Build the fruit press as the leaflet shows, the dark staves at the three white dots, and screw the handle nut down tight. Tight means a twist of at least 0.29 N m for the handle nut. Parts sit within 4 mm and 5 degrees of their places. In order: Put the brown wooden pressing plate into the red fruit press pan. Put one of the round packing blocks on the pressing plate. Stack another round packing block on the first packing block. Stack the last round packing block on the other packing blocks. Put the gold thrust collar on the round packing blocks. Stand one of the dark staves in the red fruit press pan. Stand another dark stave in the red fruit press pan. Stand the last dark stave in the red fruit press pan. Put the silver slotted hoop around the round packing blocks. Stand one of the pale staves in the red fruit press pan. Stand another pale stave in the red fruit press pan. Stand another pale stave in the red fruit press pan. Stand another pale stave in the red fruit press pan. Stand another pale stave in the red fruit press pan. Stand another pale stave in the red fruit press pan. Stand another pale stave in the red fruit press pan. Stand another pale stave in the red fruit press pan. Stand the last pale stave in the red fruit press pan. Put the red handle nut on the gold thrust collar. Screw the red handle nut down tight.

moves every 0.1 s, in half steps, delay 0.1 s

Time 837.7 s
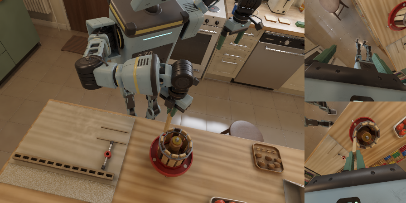C553 R533654351501600500576500435009e459616365 L604626434500600499413500451110e615574511

R500528500
R500524500
R500522500
R500526500
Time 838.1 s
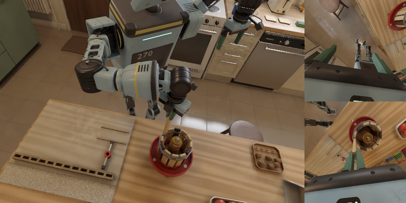C553 R533661351501600500576500435009e458619364 L604626434500600499413500451110e615574511

R500536500
R500554500
R500568500
R501576498
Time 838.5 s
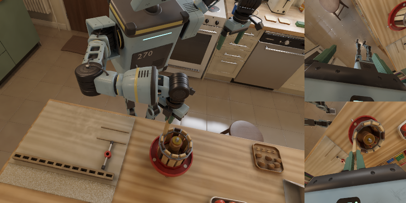C553 R533669351501600500576500435009e458624363 L604626434500600499413500451110e615574511

R500574500
R500568500e499526497
R500560500
R502544501500500500500
